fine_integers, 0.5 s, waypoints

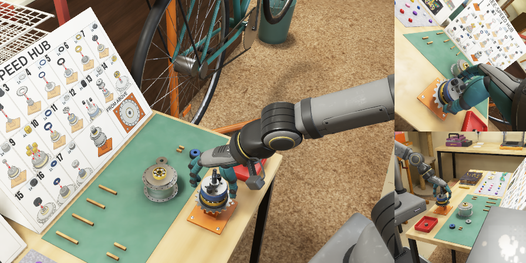R 376 139 80, -1 1 -100, 94 34 0, 65, tips 13 0 105, 21 77 106, 5 77 105. Camera 14 538 722, 53 -51 -68, -69 -72 1
37558,13896,8013,-17944,-25639,-51,6503,1268,-37,10477,2091,7748,10558,522,7703,10520

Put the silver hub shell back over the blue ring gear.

37506,13944,11571,-17943,-25640,-51,8060,1266,-1039,10275,2016,8852,10459,522,8932,10513
